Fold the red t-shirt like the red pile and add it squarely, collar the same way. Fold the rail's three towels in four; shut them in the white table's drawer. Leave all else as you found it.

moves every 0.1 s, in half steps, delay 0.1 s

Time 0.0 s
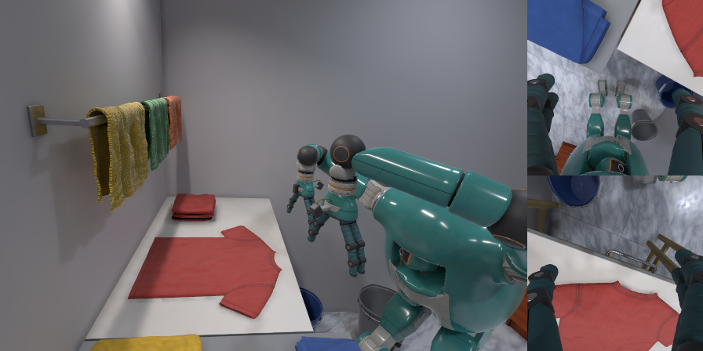C517 R544614497499600499552500415126t500425646i512574647m488574647e567571568 L549589399499600500448499585126t500575645i512426647m488426647e612546360

hold
R492494494499500503500
R477484487496500508500
R465476478493500511500
R458470474492500513500
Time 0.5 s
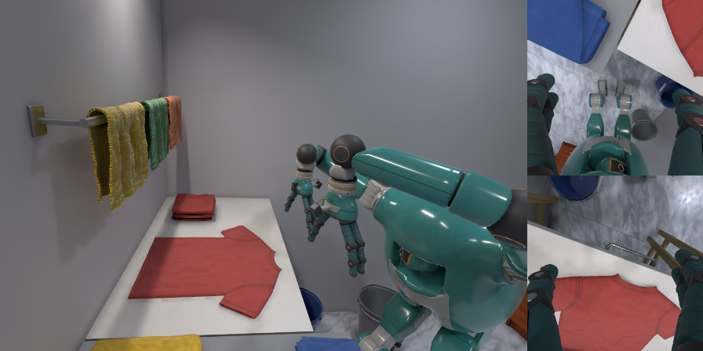C517 R541612495496600497552500415126t500425646i512574647m488574647e566571567 L549589399500600500448499585126t500575645i512426647m488426647e612546360

R453466471492500515500
R448464469490500516500
R442460464489500518500
R437458462488500521500
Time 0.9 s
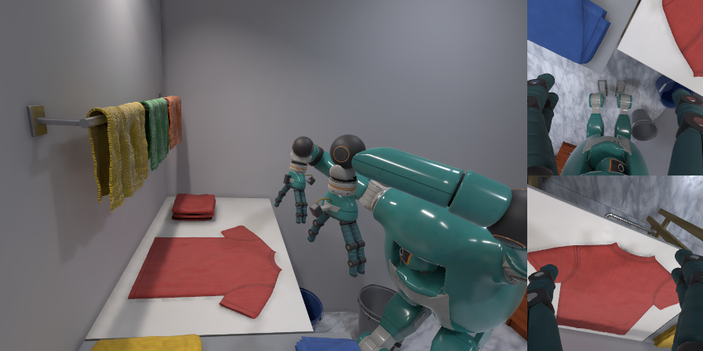C517 R530604488485598490552500415126t500425646i512574647m488574647e562570563 L549589399500600500448499585126t500575645i512426647m488426647e612546360

R436454460488500521500
R435454463488500521500
R437458462488500521500
R441460463489500518500
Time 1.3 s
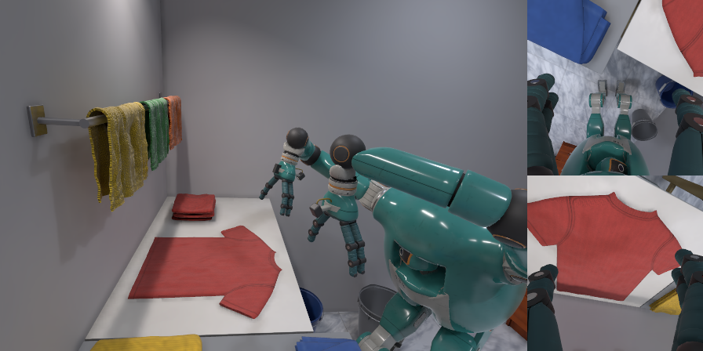C517 R515594480470594481552500415126t500425646i512574647m488574647e556568557 L549589399500600500448499585126t500575645i512426647m488426647e612546360

R447464467491500518500
R453468471490500516500
R458472476492500513500
R463474478494500513500
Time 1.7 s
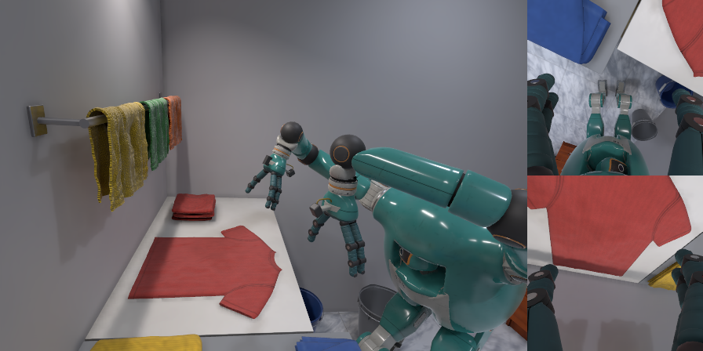C517 R504586472459588475552500415126t500425646i512574647m488574647e553566551 L549589399500600500448499585126t500575645i512426647m488426647e612546360

R476482485495500510500
hold
R498500501
hold
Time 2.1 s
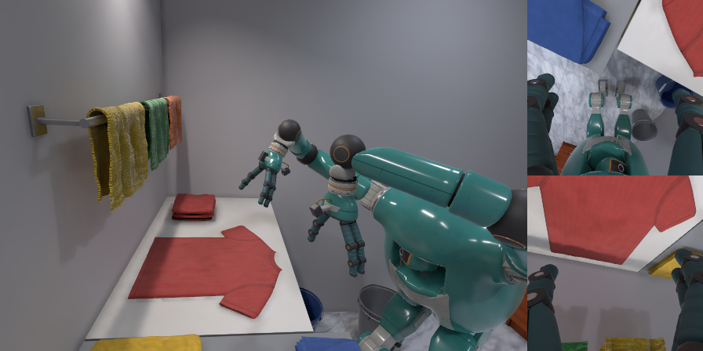C517 R500583470455585472552500415126t500425646i512574647m488574647e551565549 L549589399500600500448499585126t500575645i512426647m488426647e612546360

R500500500
B503498496
B512494486
B524488472
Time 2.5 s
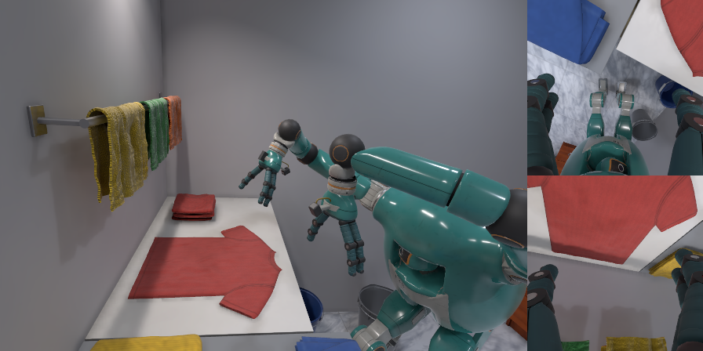C517 R499582471454585473551500414126t500425646i512574647m488574647e551565549 L548589400499600500448499586126t500575645i512426647m488426647e611546360

B535482459
B544477448
B550474441
B553472437
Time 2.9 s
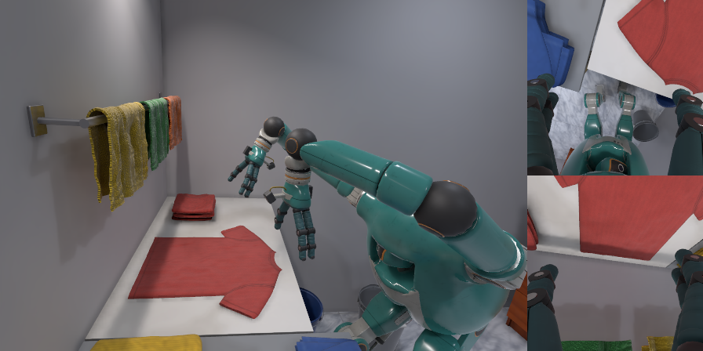C517 R483582492451585479539500408126t500425646i512574647m488574647e546565560 L522589414499600500460499592126t500575645i512426647m488426647e583546365

B554471436
B552472437
B547474443
B539479452
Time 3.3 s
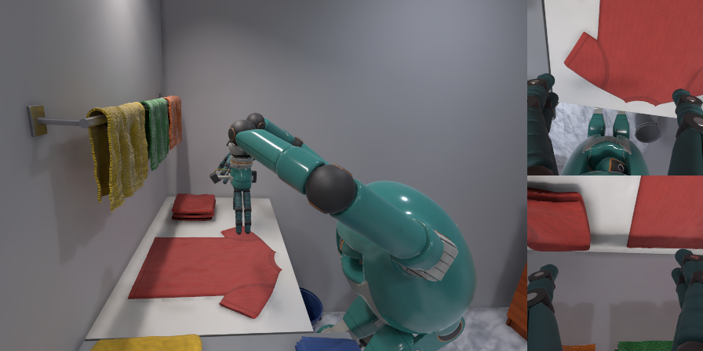C517 R465583525448585489521500402126t500425646i512574647m488574647e541565580 L488589442500600500479500598126t500575645i512426647m488426647e539546382

B530484464
B520490476
B509496489
hold
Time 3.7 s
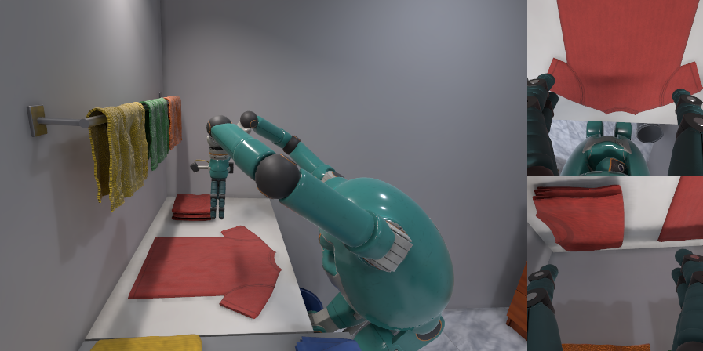C517 R459583543447585494511500401126t500425646i512574647m488574647e540565592 L473589458500600500489500599126t500575645i512426647m488426647e515546396

hold
hold
hold
hold
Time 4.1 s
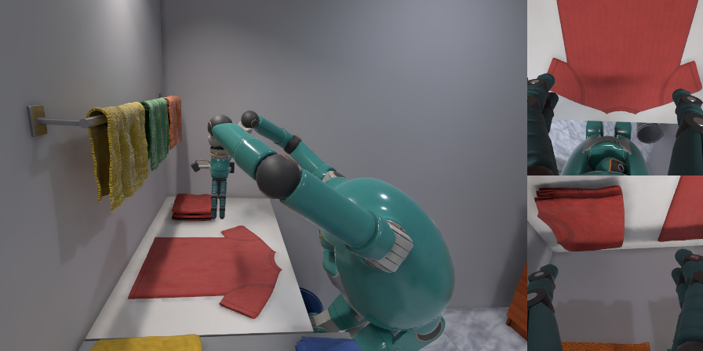C517 R460583543447585494511500401126t500425646i512574647m488574647e540565592 L474589458500600501489499599126t500575645i512426647m488426647e514546396

hold
hold
L508502485500502500500t500492500i500508500m500508500
L516504472500504500500t500488500i500512500m500512500
L522506463500506500500t500489500i500511500m500511500
